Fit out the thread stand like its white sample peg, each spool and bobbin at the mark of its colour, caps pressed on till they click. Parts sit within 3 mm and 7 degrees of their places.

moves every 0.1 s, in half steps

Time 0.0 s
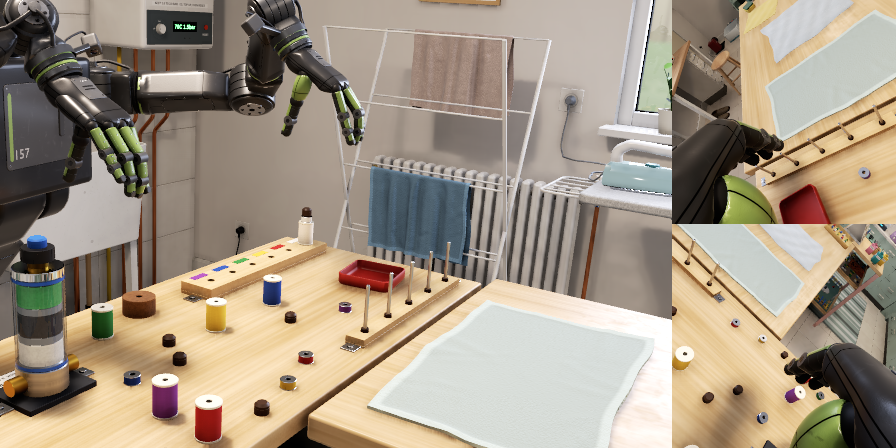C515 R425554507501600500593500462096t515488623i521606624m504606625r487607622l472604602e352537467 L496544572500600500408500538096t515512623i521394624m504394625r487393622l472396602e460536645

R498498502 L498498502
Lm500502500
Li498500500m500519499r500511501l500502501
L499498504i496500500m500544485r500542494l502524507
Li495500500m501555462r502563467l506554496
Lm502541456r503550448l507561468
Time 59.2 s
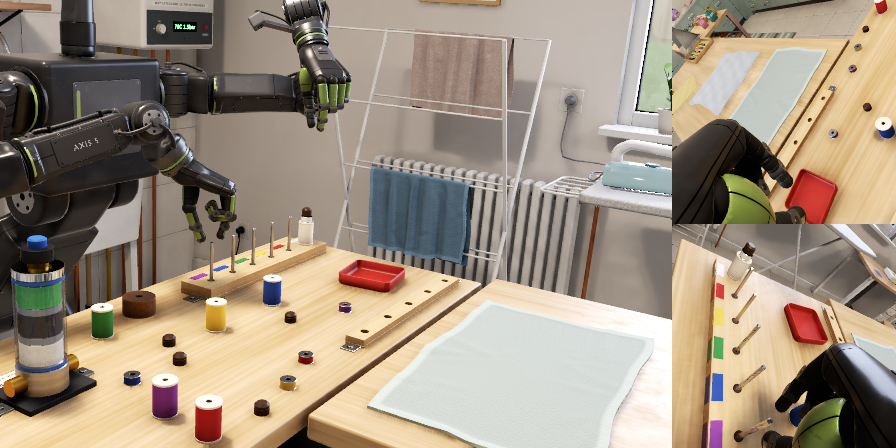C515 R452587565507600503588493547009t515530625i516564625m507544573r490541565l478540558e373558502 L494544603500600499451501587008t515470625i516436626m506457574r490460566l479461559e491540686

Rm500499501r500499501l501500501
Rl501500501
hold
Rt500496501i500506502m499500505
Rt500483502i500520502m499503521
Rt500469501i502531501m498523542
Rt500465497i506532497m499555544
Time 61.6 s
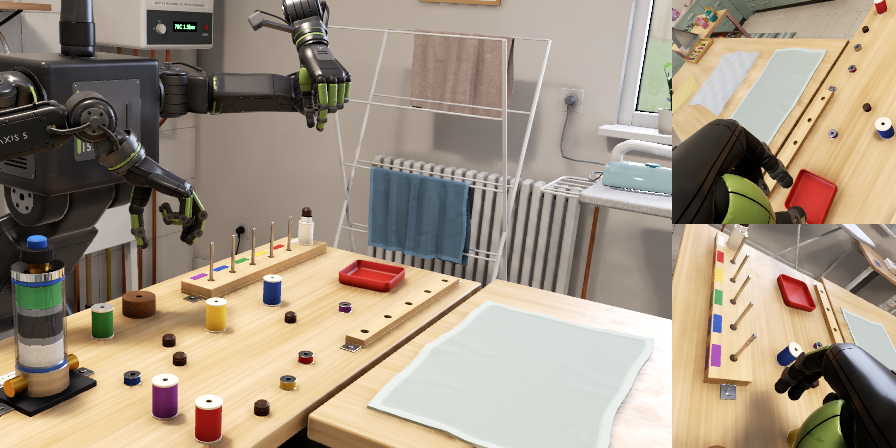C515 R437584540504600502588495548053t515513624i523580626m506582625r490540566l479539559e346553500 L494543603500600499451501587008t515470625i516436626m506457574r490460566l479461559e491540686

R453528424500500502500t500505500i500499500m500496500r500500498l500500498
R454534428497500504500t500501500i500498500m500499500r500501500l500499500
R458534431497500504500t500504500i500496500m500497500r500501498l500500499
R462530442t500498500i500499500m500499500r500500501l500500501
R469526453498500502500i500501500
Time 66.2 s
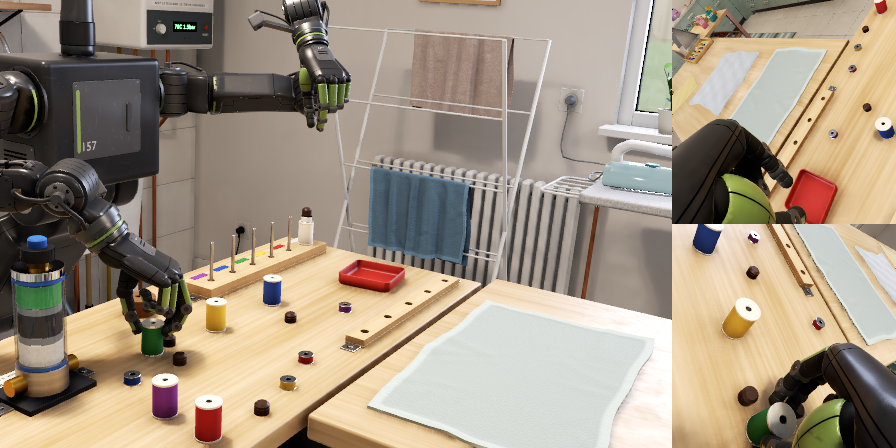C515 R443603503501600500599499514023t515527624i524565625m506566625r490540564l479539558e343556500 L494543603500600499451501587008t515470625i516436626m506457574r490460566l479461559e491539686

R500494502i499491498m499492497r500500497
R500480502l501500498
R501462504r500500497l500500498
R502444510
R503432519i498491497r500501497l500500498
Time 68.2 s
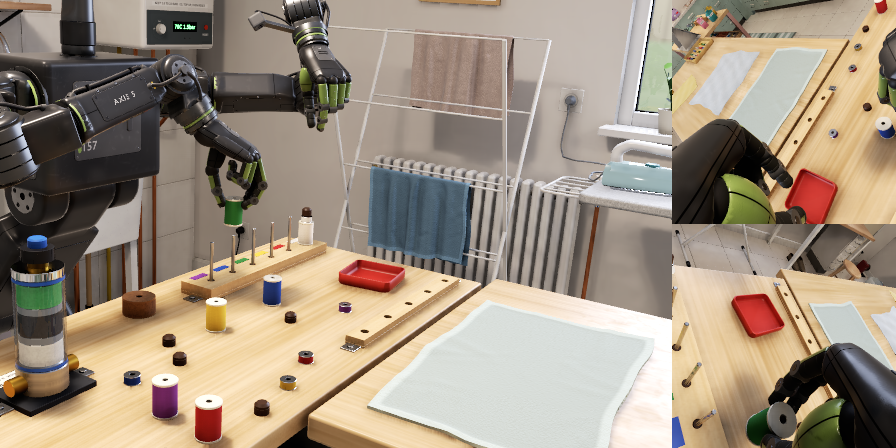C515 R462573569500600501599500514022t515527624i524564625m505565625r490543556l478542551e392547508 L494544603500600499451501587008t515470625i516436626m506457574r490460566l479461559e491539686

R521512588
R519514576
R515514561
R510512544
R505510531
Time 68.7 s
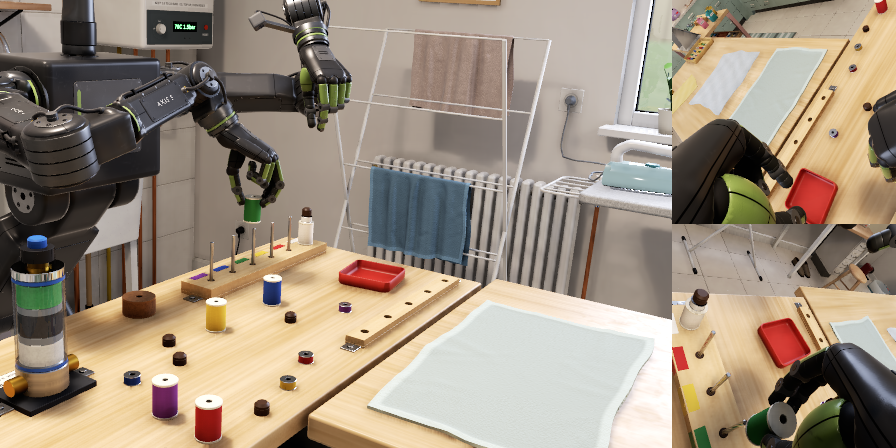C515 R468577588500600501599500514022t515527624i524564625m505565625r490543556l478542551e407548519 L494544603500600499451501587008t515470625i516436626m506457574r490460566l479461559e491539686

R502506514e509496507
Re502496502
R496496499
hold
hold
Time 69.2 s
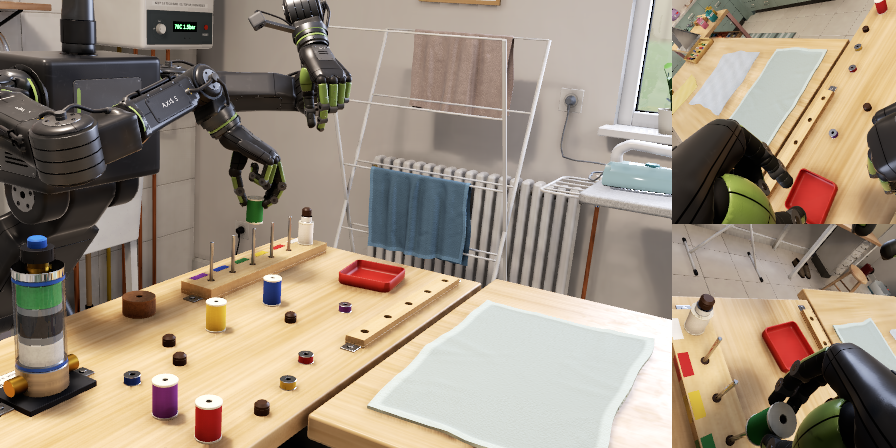C515 R468578590500600501599500514022t515527624i524564625m505565625r490543556l478542551e408548520 L494543603500600499451501587008t515470625i516436626m506457574r490460566l479461559e491539686

hold
R496498497
hold
R496498497t501516496i498490497m501493497
R496498497
hold
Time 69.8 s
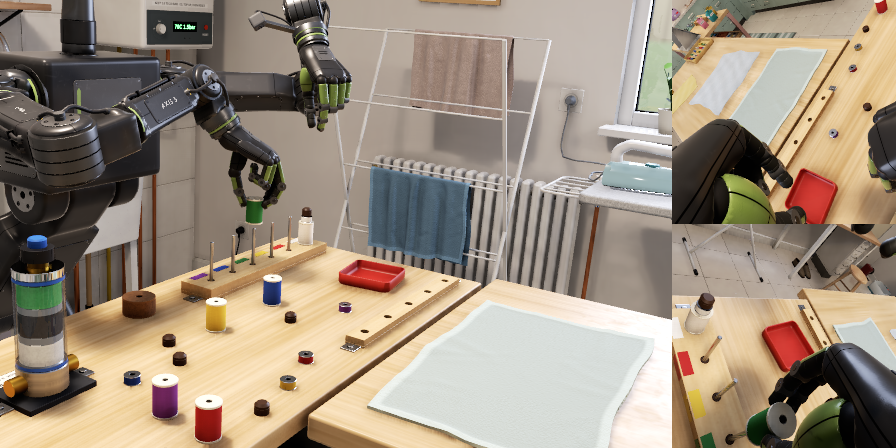C515 R468578590500600501599500514023t515527624i524564625m506565625r490543556l478542551e408548520 L494544603500600499451501587008t515470625i516436626m506457574r490460566l479461559e491539686

hold
R498504502
R498508502
R498510502
R496508499
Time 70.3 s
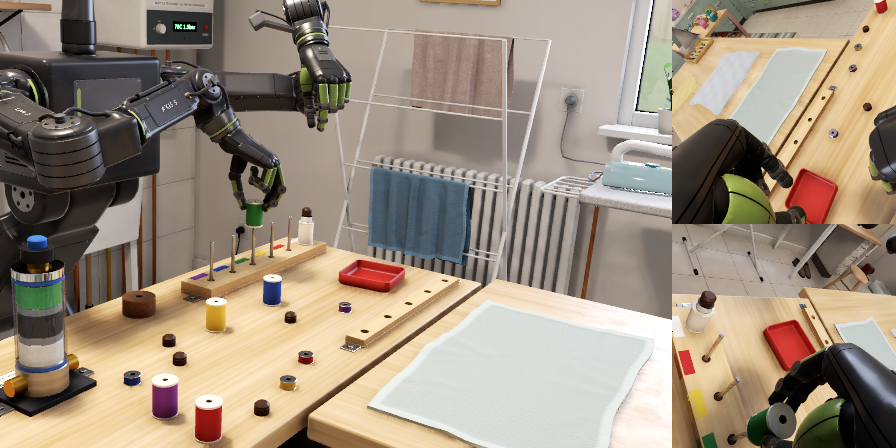C515 R468580590500600501599500514023t515527624i524564625m507565625r490543556l478542551e408549520 L494544603500600499451501587008t515470625i516436626m506457574r490460566l479461559e491539686

R496508499
R496510499
R498522500
R498538500
R496550499
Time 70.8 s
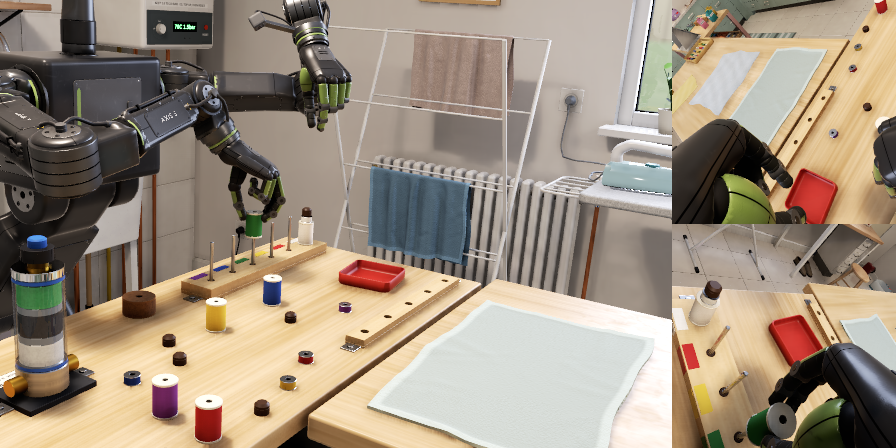C515 R468586590500600501599500514023t515527624i524564625m507565625r490543556l478542551e407553520 L494544603500600499451501587008t515470625i516436626m506457574r490460566l479461559e491539686

R496554499
R498544500
R498532500
R496518499
R496508499
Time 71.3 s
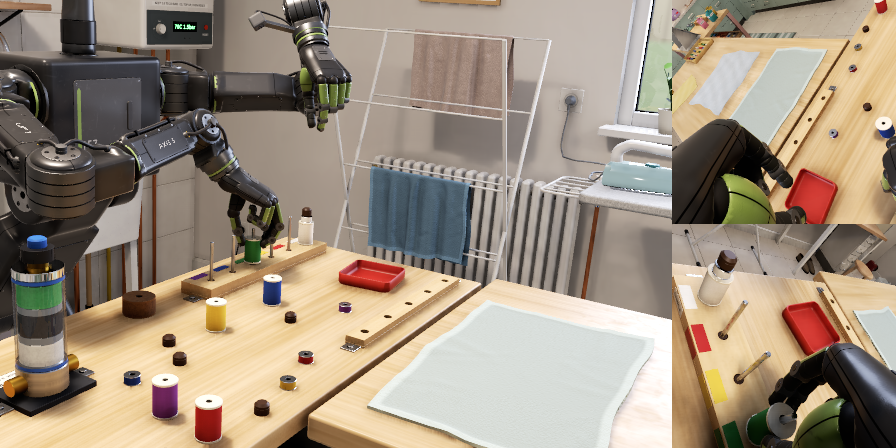C515 R468597590500600501599500514023t515527624i524564625m507565625r490543556l478542551e406560520 L494544603500600499451501587008t515470625i516436626m506457574r490460566l479461559e491539686

hold
hold
R498498500
hold
hold
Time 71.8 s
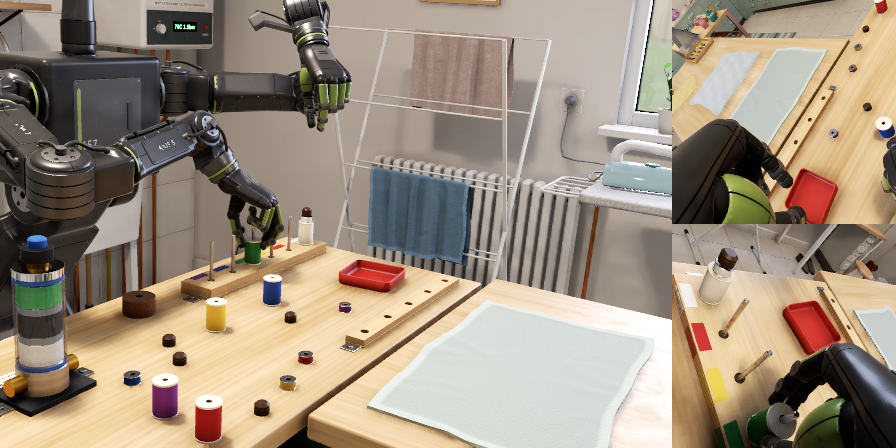C515 R468597590500600501599500514023t515527624i524564625m507565625r490543556l478542551e405560520 L494544603500600499451501587008t515470625i516436626m506457574r490460566l479461559e491539686

R498496500t502513497i499493498m500495498
R498494500t501504499i499498499m500498499
Rt500499500i500501500m500501500
R496494499t500497500i500503500m500503500
R496482499t500495500i500505500m500505500e504484499
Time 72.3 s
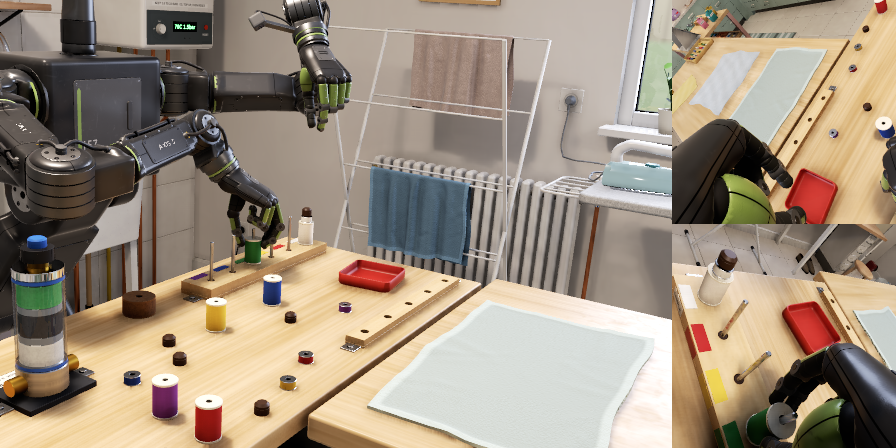C515 R468597590500600501599500514027t515525624i524566626m507567625r490543556l478542551e406559520 L494544603500600499451501587008t515470625i516436626m506457574r490460566l479461559e491539686

R498466498t500487500i500516500m500514500r500498504l501498503
R497448491t500490500i500513500m500512500r500499503l500499503
R497438481t500494500i500508500r500498507l501498506
R494444448m500502500r500499504l500499504
R488458419r500500504
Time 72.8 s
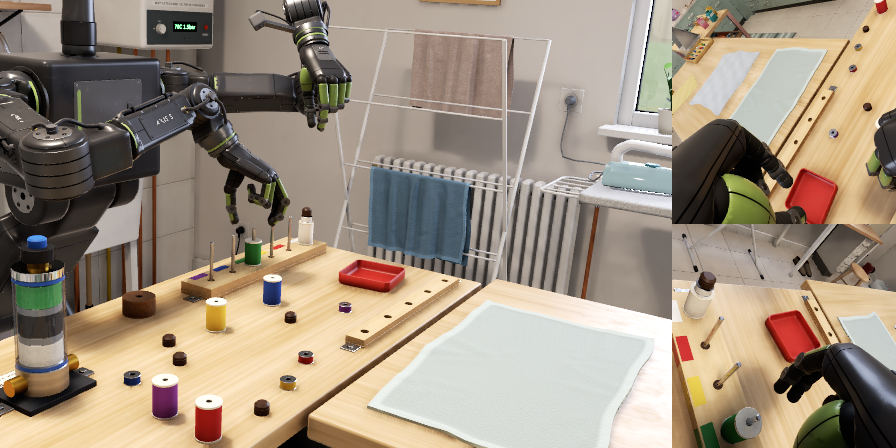C515 R468585587500600501599499514051t515514624i524580626m507580625r490541561l478540555e404552516 L494543603500600499451501587008t515470625i516436626m506457574r490460566l479461559e491539686

R486478403500500500500i500499500r500500502l500500502
R487494399r500500502
R487506399r500500502l501500502
R487516401r500500502e425502464
R486524403r500499501e431506473
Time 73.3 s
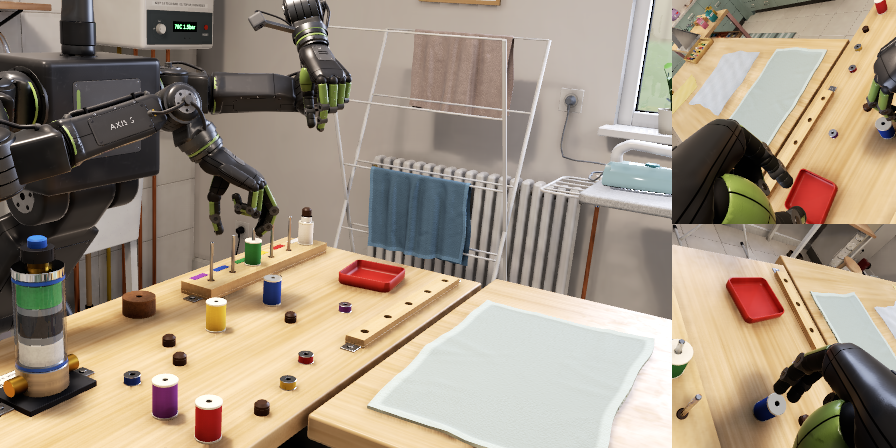C515 R465583561501600501599499514051t515514624i524579626m507580625r490541565l478539559e384552505 L494544603500600499451501587008t515470625i516436626m506457574r490460566l479461559e491539686

R488528403r500499501e433510478
R488532407
R487532413
R489530426498500500500
R491526438
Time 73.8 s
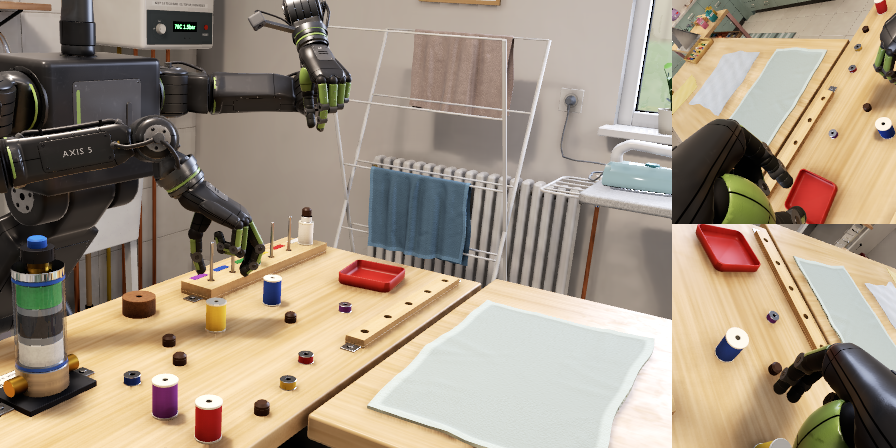C515 R462592534501600501599499514051t515514624i524579626m507580625r490540566l479540559e368555501 L494543603500600499451501587008t515470625i516436626m506457574r490460566l479461559e491539686

R493520454
R495514467
R496506483
hold
hold
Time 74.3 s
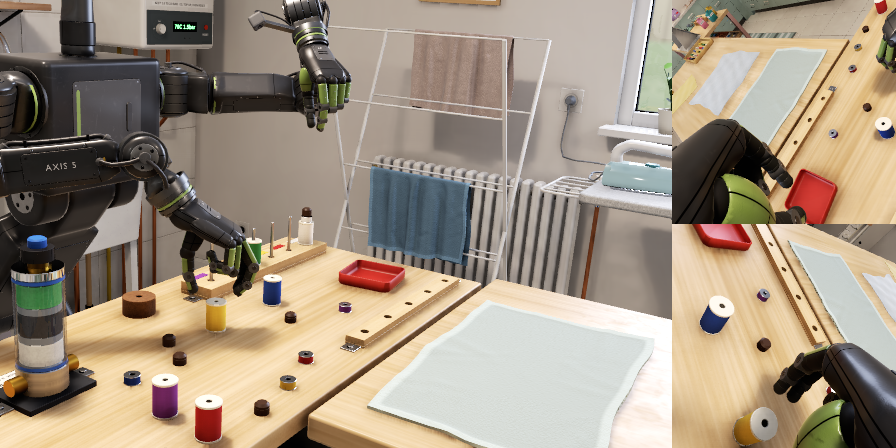C515 R461595526501600501599499514051t515514624i524579626m507580625r490540566l479540559e364556500 L494543603500600499451501587008t515470625i516436626m506457574r490460566l479461559e491539686

hold
R500498502
R500500502t500505500i500495500m500495500
R499510504
R497522504t500505500i500494500m500495500
R497526504t500504500i500494500m500495500
R498524502t500504500i500494500m500496500
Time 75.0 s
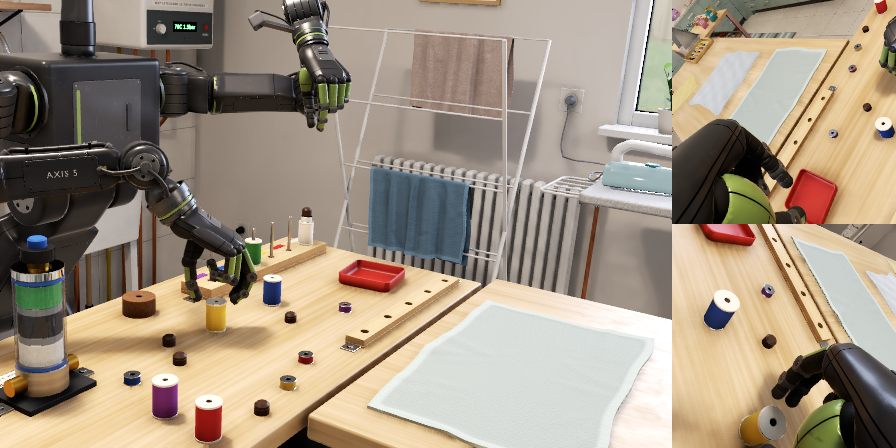C515 R461600526501600500599499514038t515519624i524572626m507574625r490540566l479540559e364557500 L494543603500600499451501587008t515470625i516436626m506457574r490460566l479461559e491539686

R498516502t500504500i500494500m500496500
R498508502t500504500i500494500m500496500
R498504502t500504500i500494500m500496500
Rt500504500i500494500m500496500
Rt500505500m500496500
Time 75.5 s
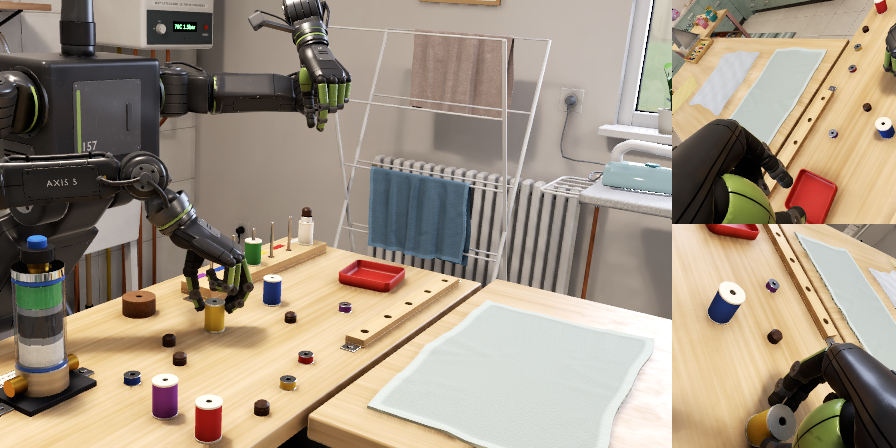C515 R461602526501600500599499514027t515524624i524564626m507568625r490540566l479540559e364559501 L494543603500600499451501587008t515470625i516436626m506457574r490460566l479461559e491539686

Rt500499500i499499499m500496500
Rt500503499i499496499m499500500
R500498500t501509498i499494498m500498499r500500499
Rt502517496i499491498m500495498r500500497l500500497
R500496502t502520495i498490497m500493497
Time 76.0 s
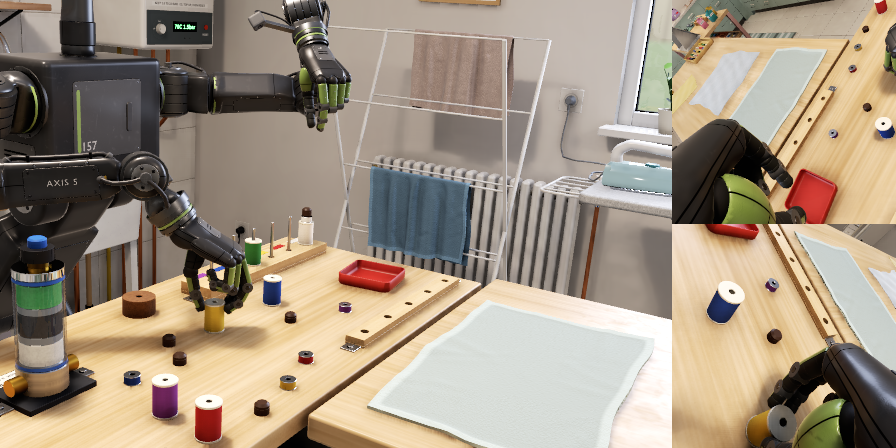C515 R461603526501600500599499514023t515525624i524562626m506565625r490540565l479540558e364559501 L494544603500600499451501587008t515470625i516436626m506457574r490460566l479461559e491539686

R499484508t502518495r500500497l501500497
R502468516i498489496m499492497r500500497l501501498
R505460535r500500497l501501498
R510456554r500500497l500500498
R513456573m500493498r500500497l500500498e547484507
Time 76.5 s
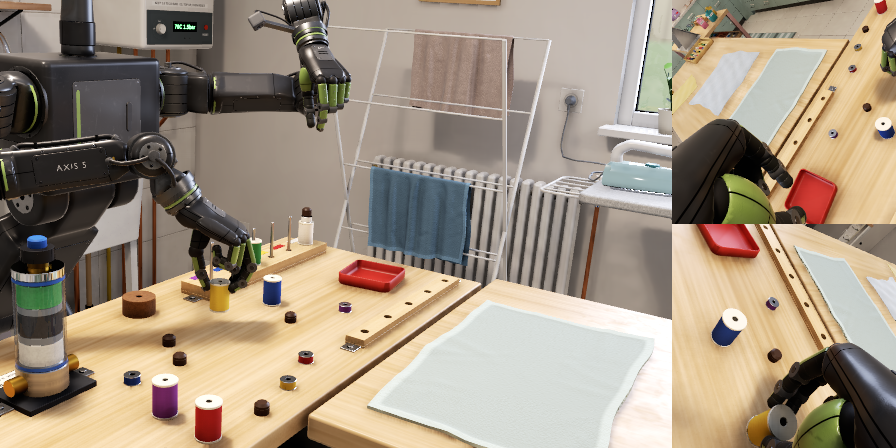C515 R462596531501600500599499514022t515526624i524562626m506565625r490540561l479540555e368557501 L494543603500600499451501587008t515470625i516436626m506457574r490460566l479461559e491539686

R516454583e557482511
R515456589i498490497r500501498l500501498e559484513
R514460591
R516462592
R516464593i498489497m500493497r500501499l500501499
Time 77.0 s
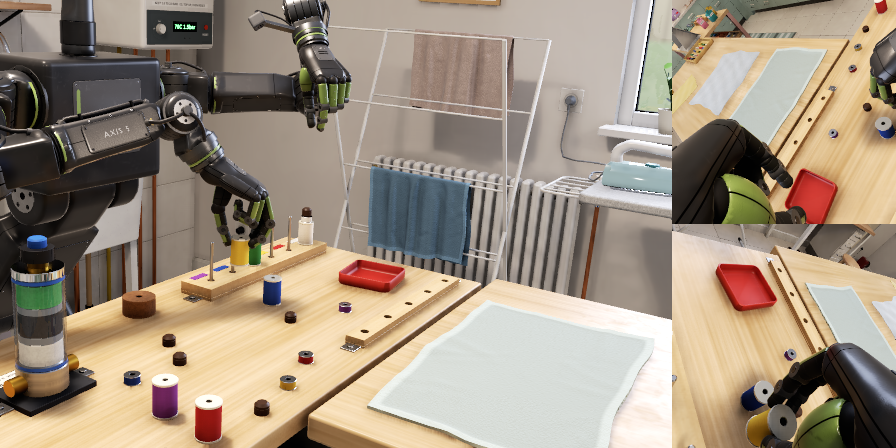C515 R467584557501600500599499514022t515526624i524562626m506565625r490541558l478541552e385552505 L494544603500600499451501587008t515470625i516436626m506457574r490460566l479461559e491539686

R514466593
R514468593
R516470593r499501499e570476543
R516472593e573474554
R514478591e565480552
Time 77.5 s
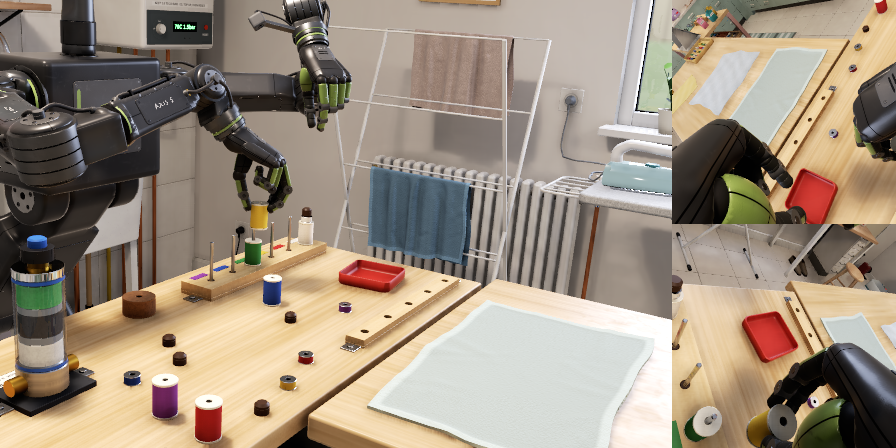C515 R472576582500600500599500514022t515526624i524562626m506565625r490542556l478542551e405547517 L494544603500600499451501587008t515470625i516436626m506457574r490460566l479461559e491539686

R513484589 Le500498502
R510492578
R509502562
R504516541
R501518522
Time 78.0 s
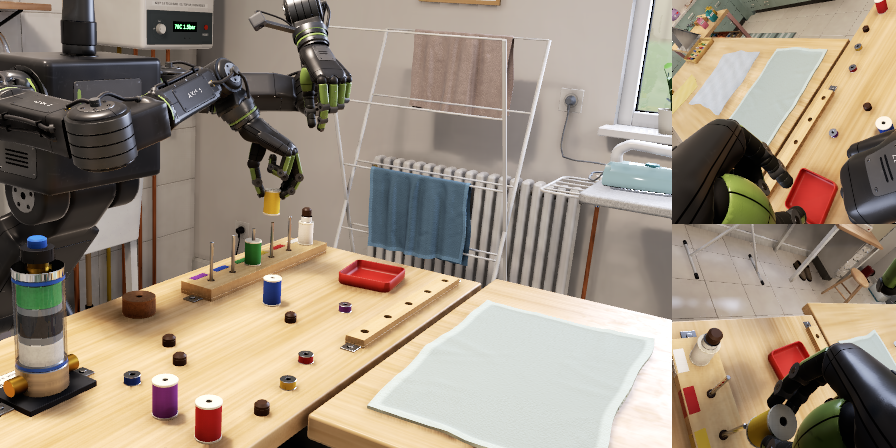C515 R475576601500600500599500514022t515526624i524562626m506565625r490542556l478542551e418544530 L494544603500600499451501587008t515470625i516436626m506457574r490460566l479461559e490539686

R499512508
hold
hold
hold
R498500502504500499500
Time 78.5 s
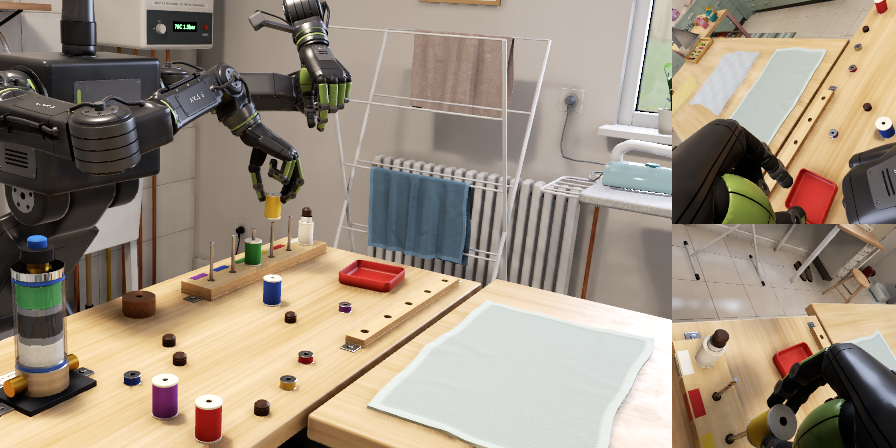C515 R476578602500600500599500514022t515526624i524562626m506565625r490542556l478542551e418545531 L494543603500600499451501587008t515470625i516436626m506457574r490460566l479461559e491539686

R498502502507500497500
R496504499
R496504499
R498506502t501517495r500501499
R498506502
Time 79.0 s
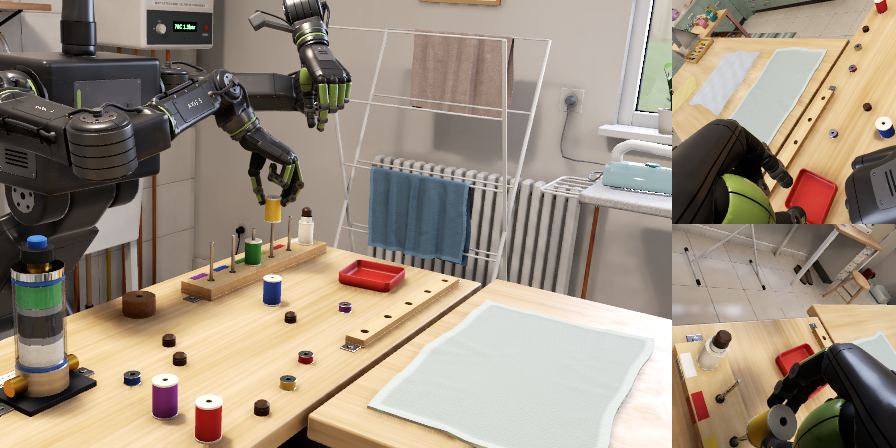C515 R476580603501600503599498514022t514526624i524562626m506565625r490543556l478542551e417548530 L494544603500600499451501587008t515470625i516436626m506457574r490460566l479461559e490539686

R498508500
R496510497
R496522497
R496538499
R498550500
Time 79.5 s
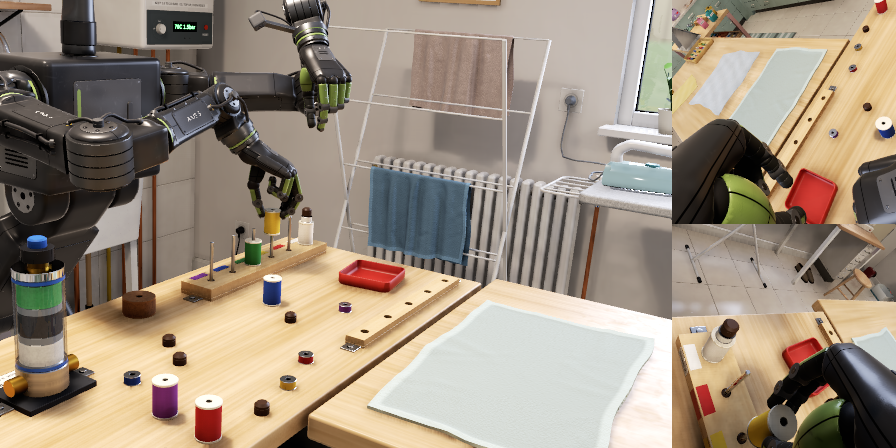C515 R476587603501600503599498514022t514526624i524562626m506565625r490543556l478542551e417551530 L494544603500600499451501587008t515470625i516436626m506457574r490460566l479461559e490539686

R498552500
R498544500
R496532499
R496520499
R498508500
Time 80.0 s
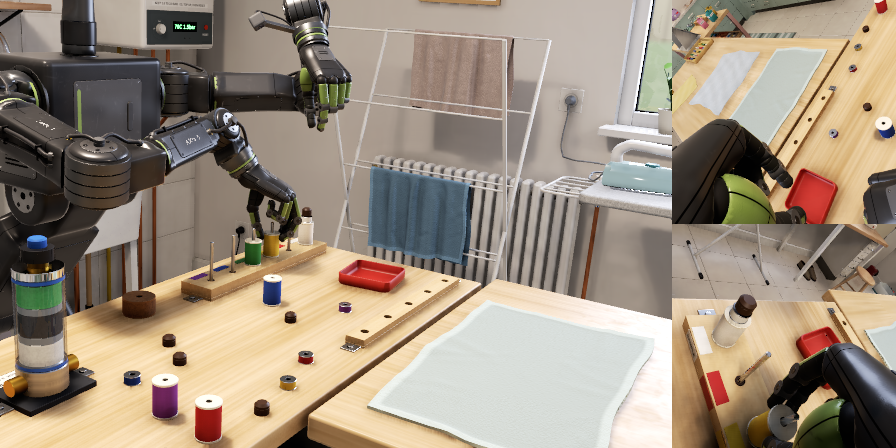C515 R476597603501600503599498514022t514526624i524562626m506565625r490543556l478542551e415558530 L494544603500600499451501587008t515470625i516436626m506457574r490460566l479461559e490539686

hold
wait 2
Rt501509498i499495498m500496498
R496494499t501500500i500499500m500499500
Rt500498500i500502500m500502500
R498494500t500496500i500504500m500504500
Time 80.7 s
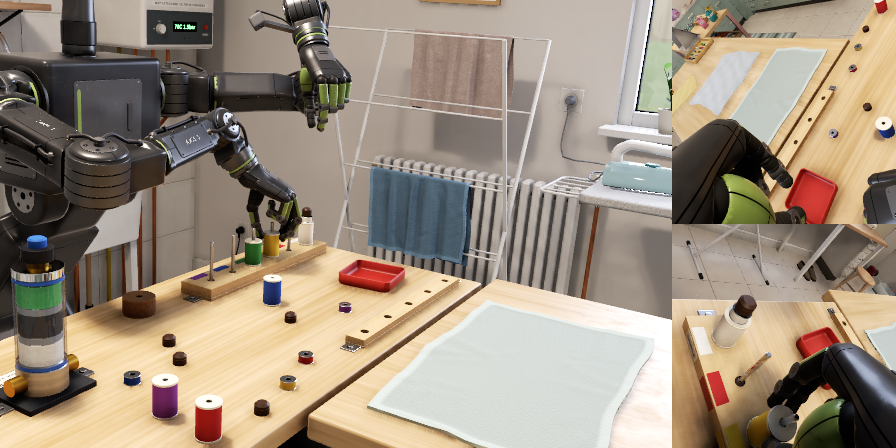C515 R476597603501600503599498514025t514524624i524563626m506566625r490543556l478542551e416558530 L494544603500600499451501587008t515470625i516436626m506457574r490460566l479461559e490539686

R498482498t500491500i500516499m500511500r500499502l500499501
R498466498t501488500i499518499m500513500r500497503l501498505
R497446493500506500500t501493500i499512499r500498506l500499503e506466499
R496436485502512500500t501498500m500504500r500499504l501499506e505460497
R497446453500518500500e489468480
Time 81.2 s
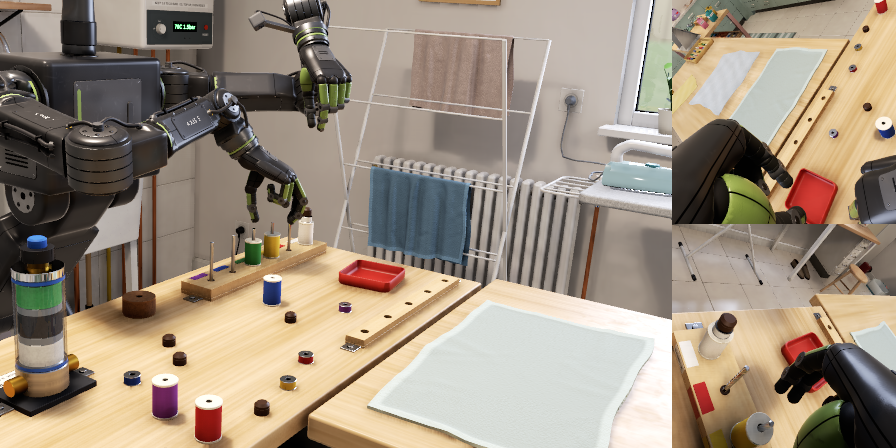C515 R476587601502600504600498510051t515514624i523580625m506579625r490540561l478540555e416552529 L494544603500600499451501587008t515470625i516436626m506457574r490460566l479461559e490539686

R496466419500522502500i500499500r500500502l501499504e468482459
R495480400500524500500r500500502e455488449
R493488398500524500500r500500502
R493494400500524500500r500500502
R495498400500524502500r500500502
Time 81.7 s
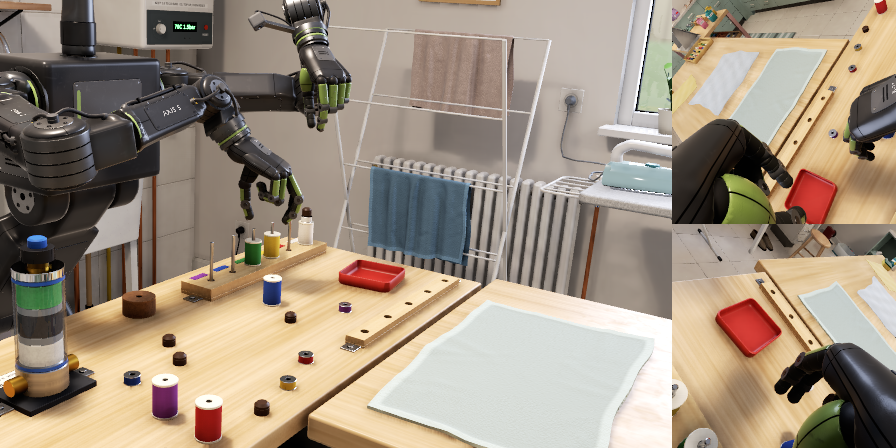C515 R475581576502600503599498488050t515514624i523579625m506579625r490540564l479539559e405549517 L494544603500600499451501587008t515470625i516436626m506457574r490460566l479461559e490539686

R495500400500524502500r500500502
R495500398500524500500
R495502398498526500500
R495502398498526500500
R495504400500524500500e459494478
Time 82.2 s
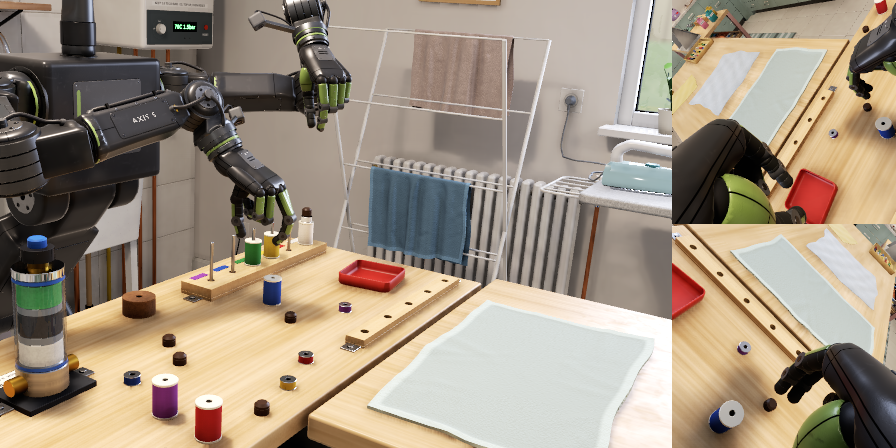C515 R474582552502600503594499467050t515514624i523579625m506579625r490540566l479539559e391550508 L494543603500600499451501587008t515470625i516436626m506457574r490460566l479461559e490539686

R495504400500524500500
R495504400498524500500
R495506400498524502500
R495508400500524502500
R495508400500524500500
